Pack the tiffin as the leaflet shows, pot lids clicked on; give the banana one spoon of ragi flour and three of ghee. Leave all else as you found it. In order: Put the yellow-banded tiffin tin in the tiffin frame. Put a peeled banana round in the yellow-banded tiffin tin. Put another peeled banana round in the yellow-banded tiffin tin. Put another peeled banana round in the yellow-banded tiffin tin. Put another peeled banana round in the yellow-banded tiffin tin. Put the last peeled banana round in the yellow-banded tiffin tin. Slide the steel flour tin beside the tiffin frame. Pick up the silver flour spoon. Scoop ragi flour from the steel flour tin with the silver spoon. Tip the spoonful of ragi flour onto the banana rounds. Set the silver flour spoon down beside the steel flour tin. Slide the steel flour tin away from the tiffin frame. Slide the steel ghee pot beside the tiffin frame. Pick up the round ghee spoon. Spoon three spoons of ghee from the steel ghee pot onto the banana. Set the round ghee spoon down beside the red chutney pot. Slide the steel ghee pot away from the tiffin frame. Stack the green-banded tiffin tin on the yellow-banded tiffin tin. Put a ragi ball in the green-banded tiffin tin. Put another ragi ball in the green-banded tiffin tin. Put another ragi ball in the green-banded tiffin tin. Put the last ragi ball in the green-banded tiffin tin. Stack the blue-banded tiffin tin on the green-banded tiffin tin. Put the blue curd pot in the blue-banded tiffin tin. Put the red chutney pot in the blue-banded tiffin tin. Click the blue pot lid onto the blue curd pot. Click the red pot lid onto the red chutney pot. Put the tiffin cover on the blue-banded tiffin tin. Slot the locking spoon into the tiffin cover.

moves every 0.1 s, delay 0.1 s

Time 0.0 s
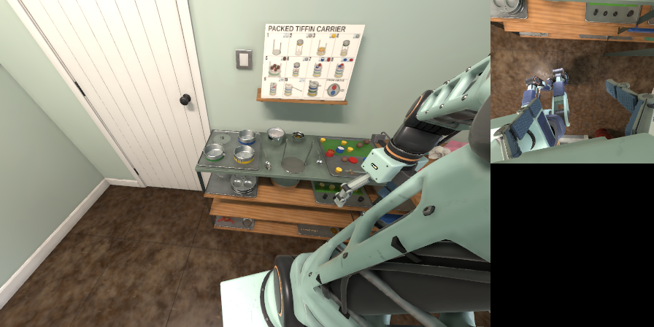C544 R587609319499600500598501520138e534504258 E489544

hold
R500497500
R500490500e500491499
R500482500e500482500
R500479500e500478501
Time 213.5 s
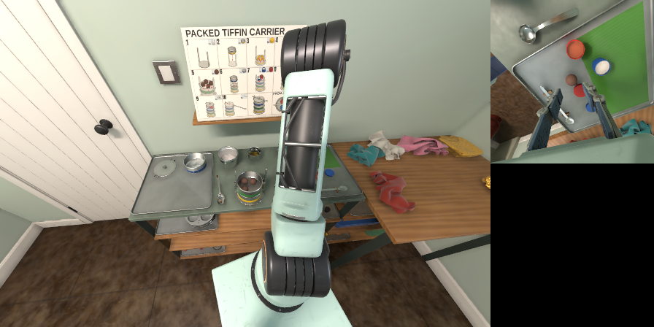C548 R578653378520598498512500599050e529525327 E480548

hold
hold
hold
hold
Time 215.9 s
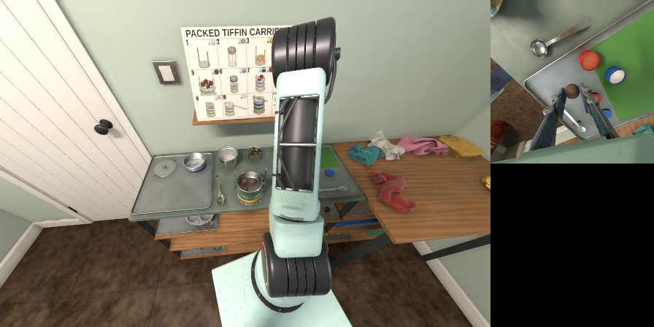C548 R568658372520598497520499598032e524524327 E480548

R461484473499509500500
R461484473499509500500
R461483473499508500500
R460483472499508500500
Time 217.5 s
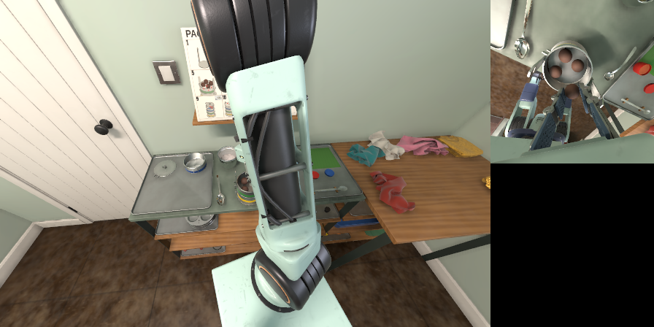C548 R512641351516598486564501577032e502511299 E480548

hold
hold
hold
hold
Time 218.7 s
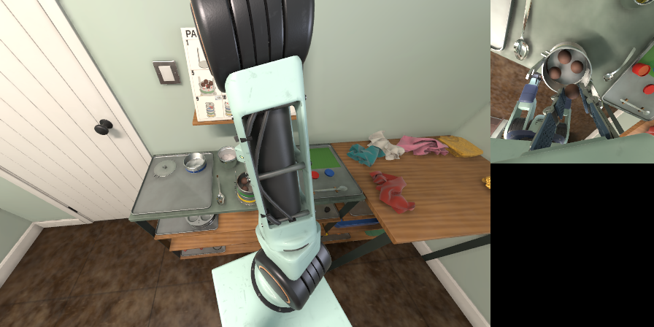C548 R512641352516598487564500577032e502510299 E480548

hold
hold
hold
hold
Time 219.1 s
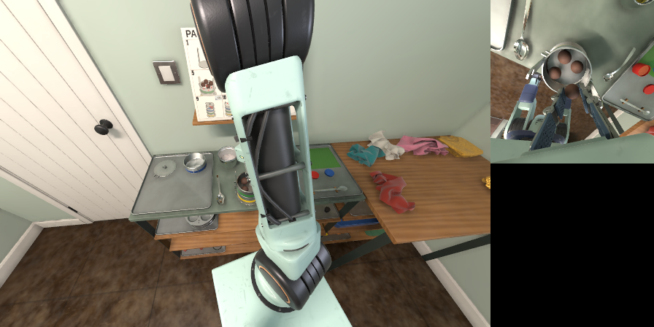C548 R512641352516598487564500577032e502510299 E480548

hold
hold
hold
hold
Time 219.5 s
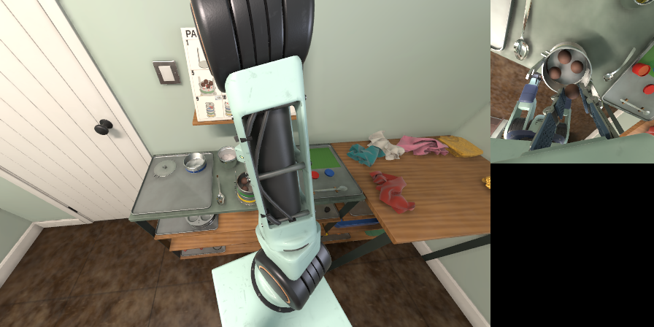C548 R512641352516598487564500577032e502510299 E480548

hold
hold
hold
hold
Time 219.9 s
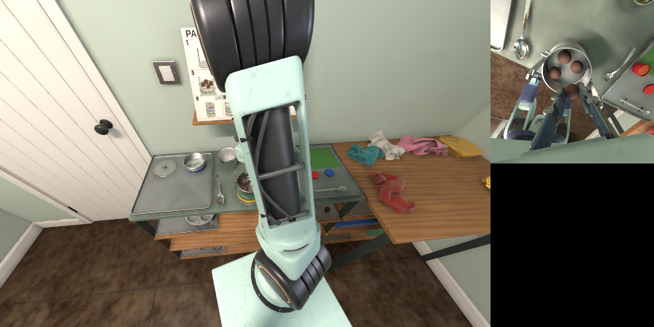C548 R512641352516598487564500577032e502510299 E480548

hold
hold
hold
hold
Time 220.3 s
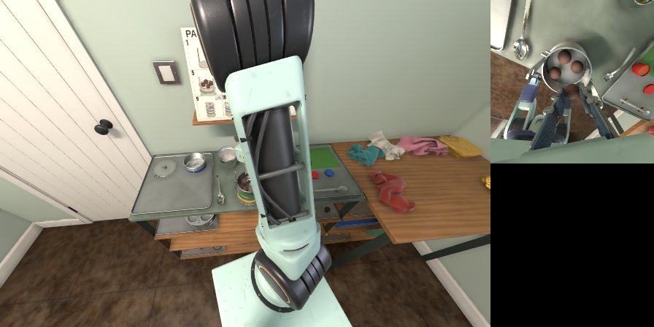C548 R512641352516598487564500577032e502510299 E480548

hold
hold
hold
hold
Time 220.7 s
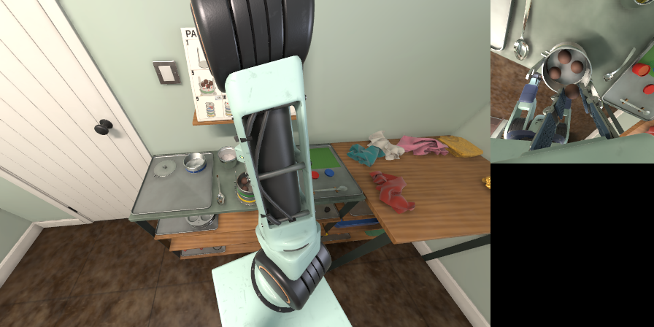C548 R512641352516598487564500577032e502510299 E480548

hold
hold
hold
hold
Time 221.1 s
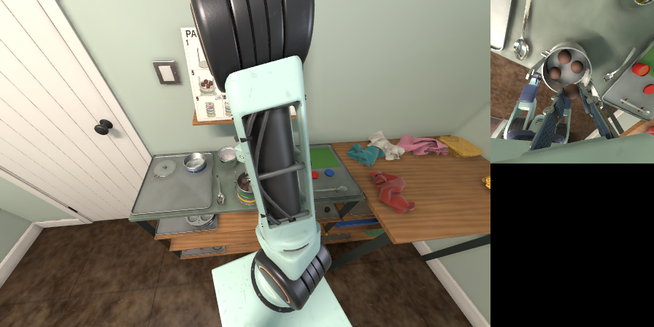C548 R512641352516598487564500577032e502510299 E480548

hold
hold
hold
hold
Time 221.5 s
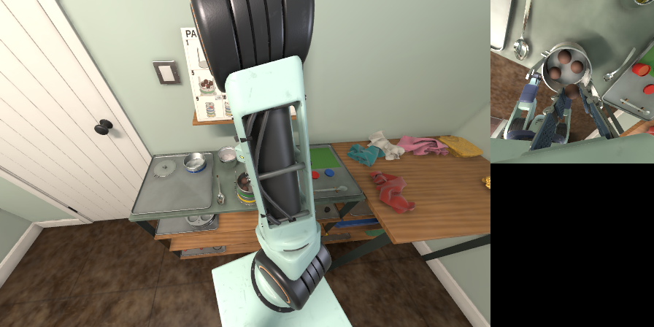C548 R512641352516598487564500577032e502510299 E480548

hold
hold
hold
hold
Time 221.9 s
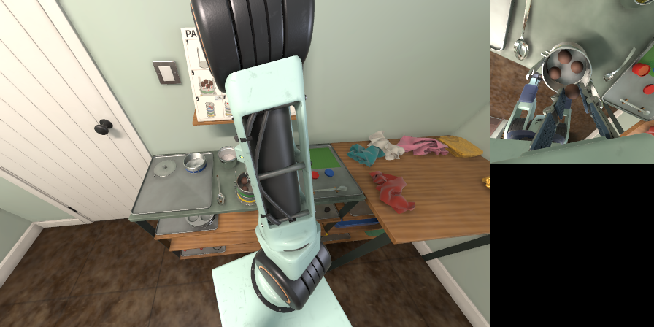C548 R512641352516598487564500577032e502510299 E480548

hold
hold
hold
R498509500
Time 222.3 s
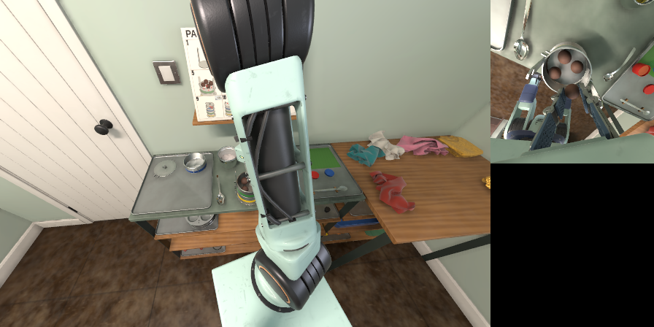C548 R512641352516598487564500577032e502510299 E480548

R497518501
R498525501e486511515
R500525500
R500521499
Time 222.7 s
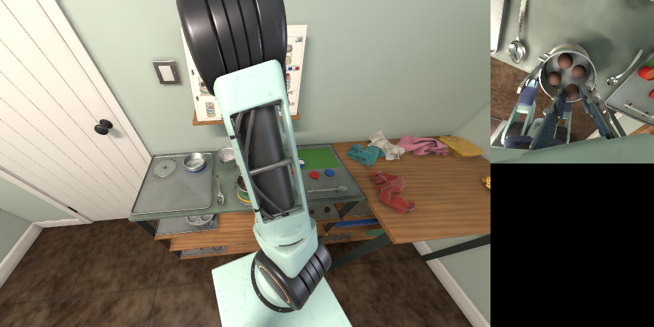C548 R512649352516598486564500577032e498513303 E480548

R500515500500500500515
R500507500500500500506
hold
R500500500
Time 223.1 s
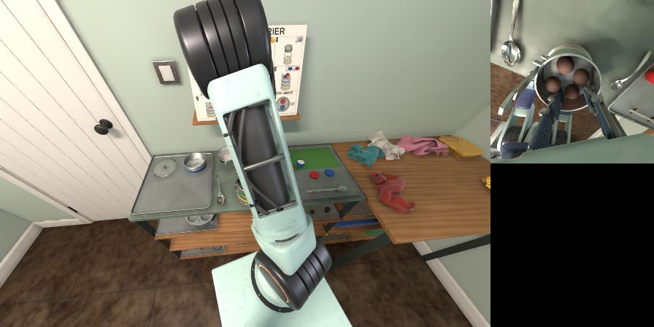C548 R512654352516598486564500577042e495516308 E480548

R500499500
R500490500
R500480501500501500503
R498470506501502500500
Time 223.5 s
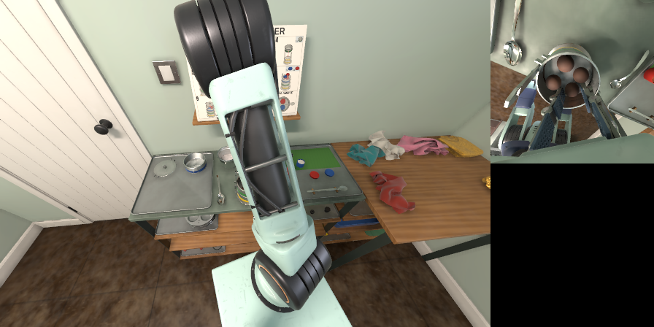C548 R512651352516598486564500577038e496516307 E480548

R495466512502504500513
R490478524504509501500
R484494534506514501514
R478502536506516501500
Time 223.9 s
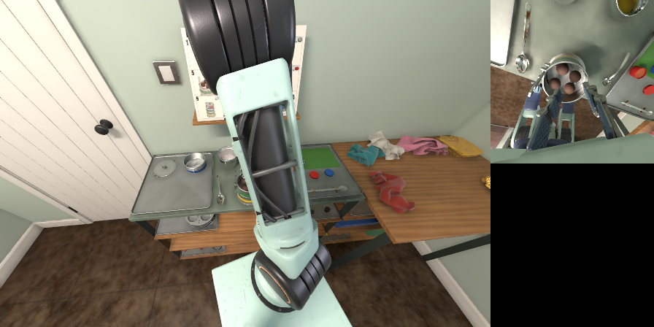C548 R508640360514599490572497569053e499512302 E480548

R474503532507516501516
R470504527508517501500
R467505521508516501519e478510501
R463506517509516501500e476510498
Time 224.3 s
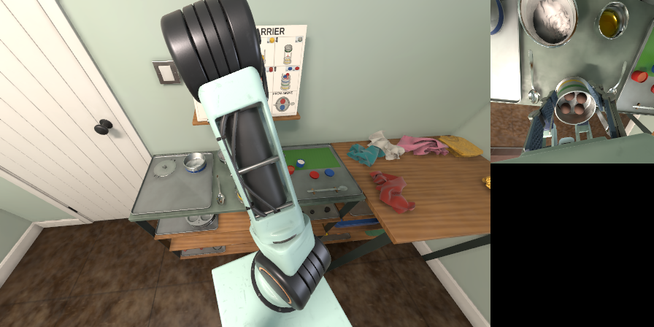C548 R497642373511599496587492549075e492517307 E480548

R461507514509516500516
R462507512508516500500
R460508511508516501514
R460509510508516501500
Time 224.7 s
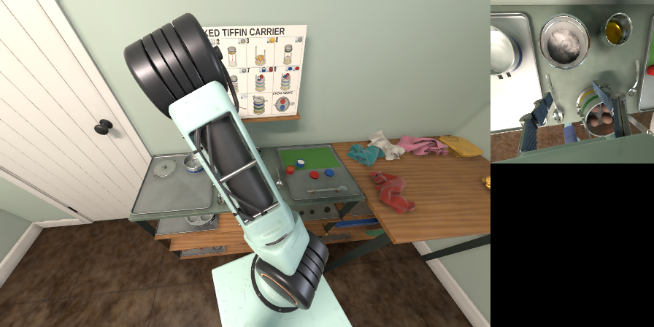C548 R480645379512599506596487524096e481522306 E480548

R460509510508516501515
R459510511508516502500
R460510511508516502517
R461509512507516502500
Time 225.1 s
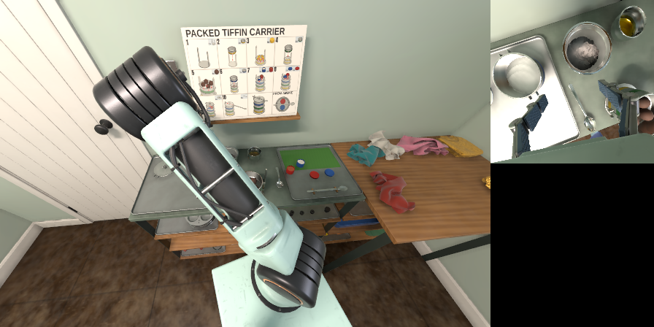C548 R463649384513598514599487498117e470529304 E480548

R460508513506516502517
R462506515506516502500
R463503516505517503500
R467499518504516505500
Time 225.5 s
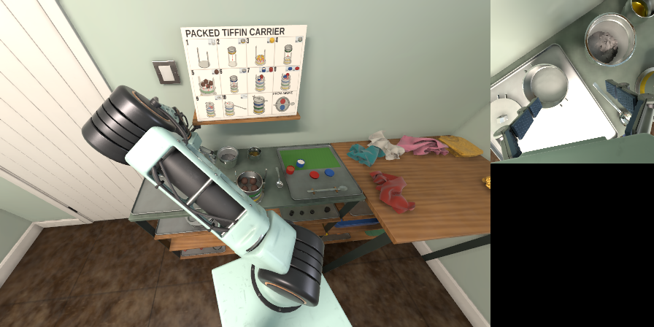C548 R446652390515597519596491473138e458540303 E480548

R470496519504515506500
R480498516503512505500e493517507
R488500512502508504500
R496501506
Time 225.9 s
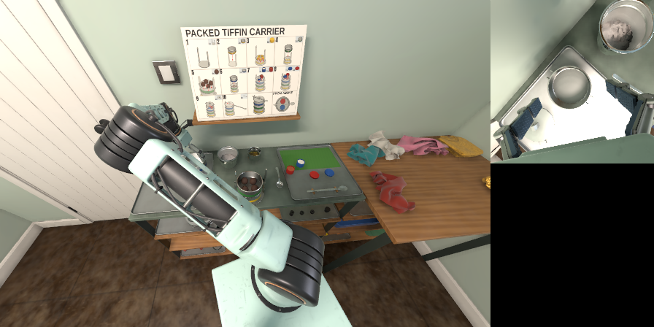C548 R435651398513597521588499453138e454550306 E480548

R500500502
hold
hold
hold
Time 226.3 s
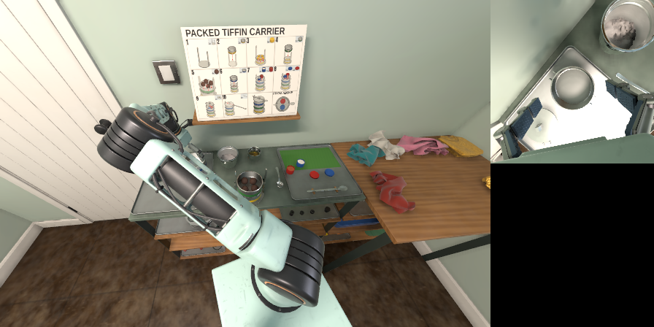C548 R434651399512597521587500451138e453551307 E480548

hold
hold
hold
hold
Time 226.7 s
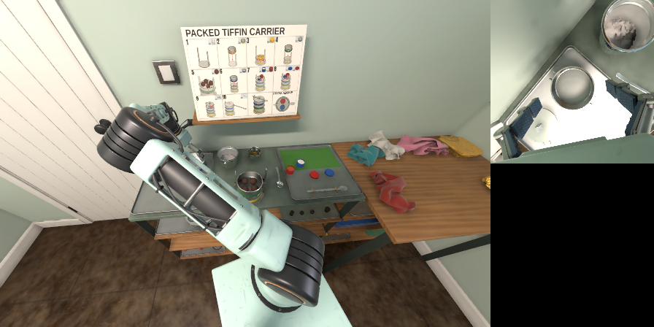C548 R434651399512597521588500452138e453551307 E480548

hold
hold
hold
hold
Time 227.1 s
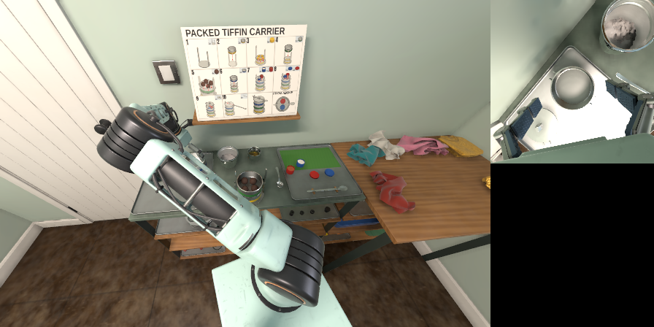C548 R434651399512597521588500452138e453551307 E480548

hold
hold
hold
hold
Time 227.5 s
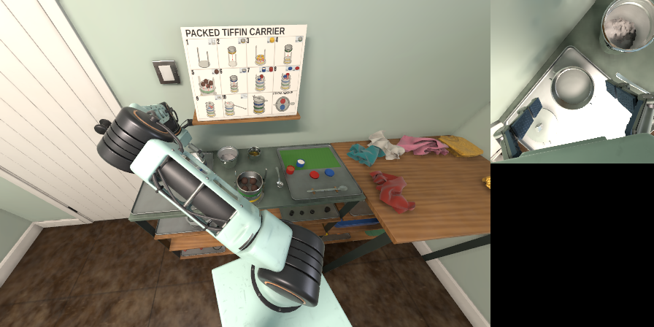C548 R434651399512597521588500452138e453551307 E480548

hold
hold
hold
hold
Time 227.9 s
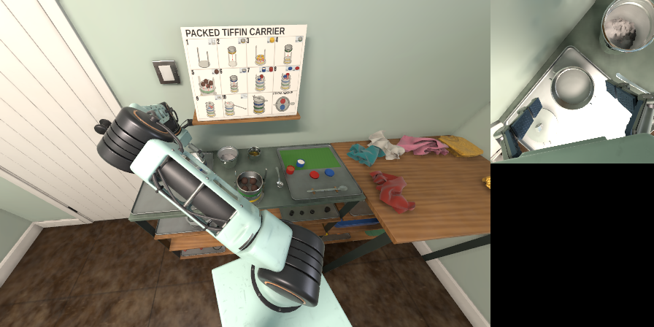C548 R434651399512597521588500452138e453551307 E480548

hold
hold
hold
hold
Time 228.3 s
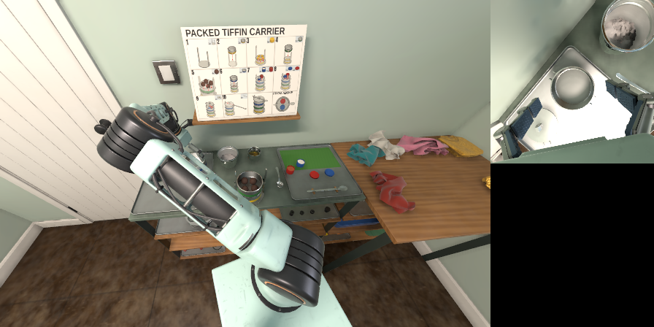C548 R434651399512597521588500452138e453551307 E480548

hold
hold
hold
hold
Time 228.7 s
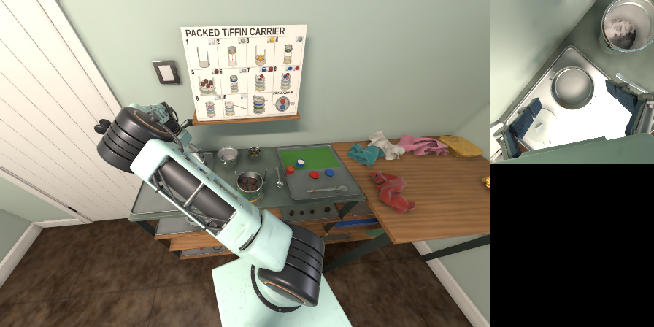C548 R434651399512597521588500452138e453551307 E480548

hold
hold
hold
hold
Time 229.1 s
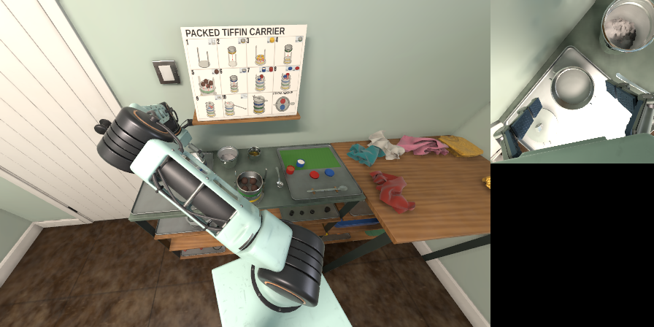C548 R434651399512597521588500452138e453551307 E480548

hold
hold
hold
hold
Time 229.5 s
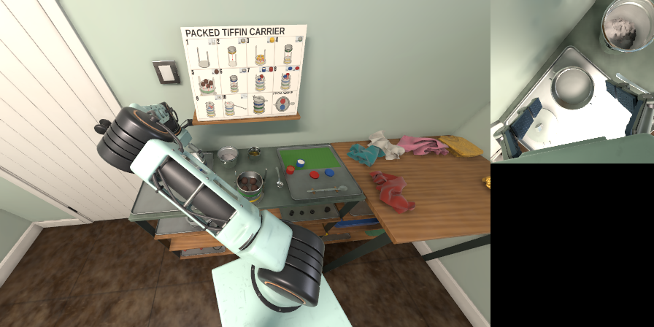C548 R434651399512597521588500452138e453551307 E480548

hold
hold
hold
hold
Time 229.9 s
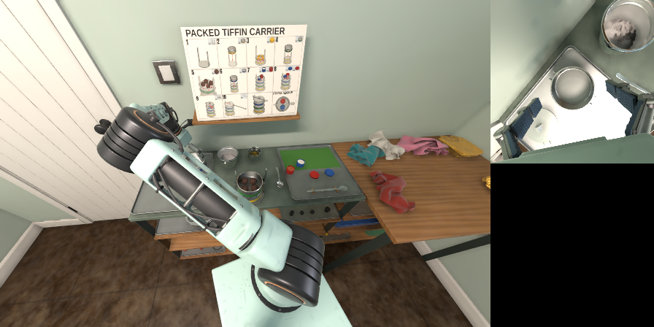C548 R434651399512597521588500452138e453551307 E480548

hold
hold
hold
hold
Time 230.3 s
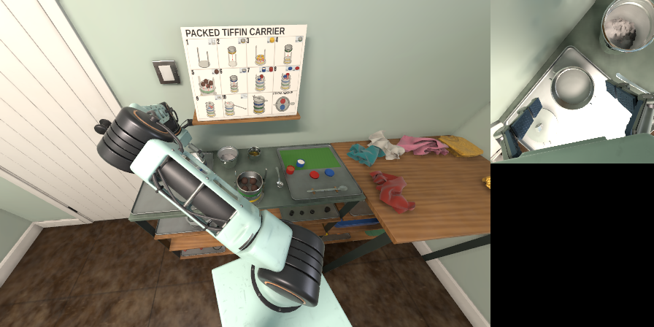C548 R434651399512597521588500452138e453551307 E480548

hold
hold
hold
hold
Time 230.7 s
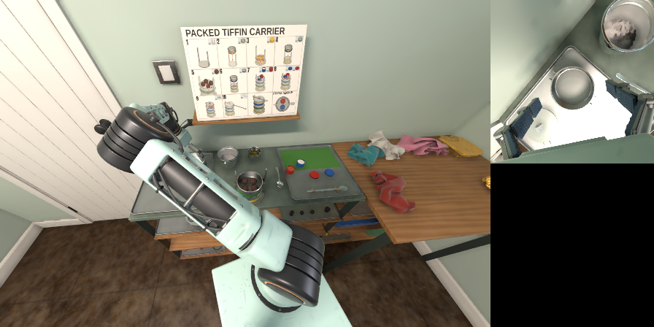C548 R434651399512597521588500452138e453551307 E480548

hold
hold
hold
hold
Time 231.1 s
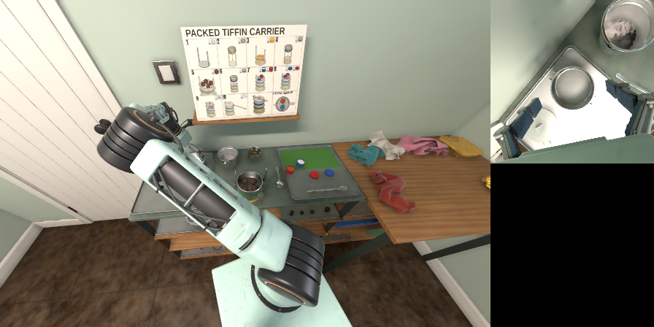C548 R434651399512597521588500452138e453551307 E480548

hold
hold
hold
hold
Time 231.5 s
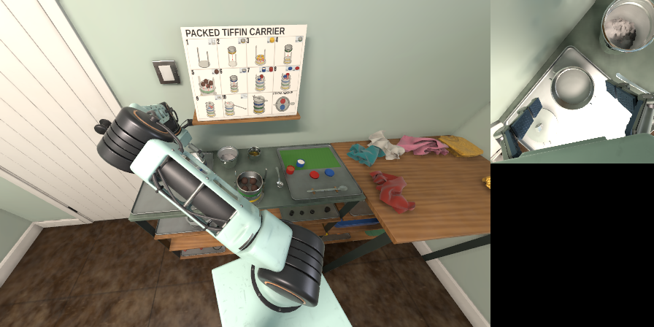C548 R434651399512597521588500452138e453551307 E480548

hold
hold
hold
hold
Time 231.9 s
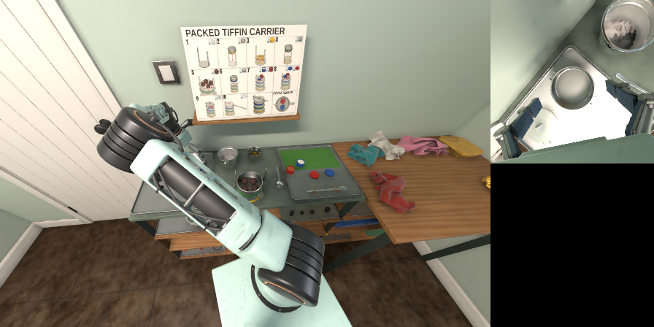C548 R434651399512597521588500452138e453551307 E480548

hold
hold
hold
hold
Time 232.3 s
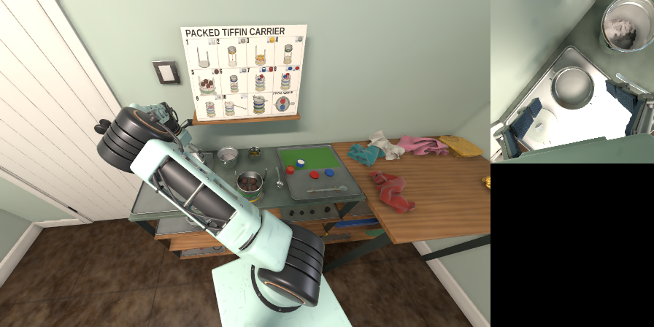C548 R434651399512597521588500452138e453551307 E480548

hold
hold
hold
hold
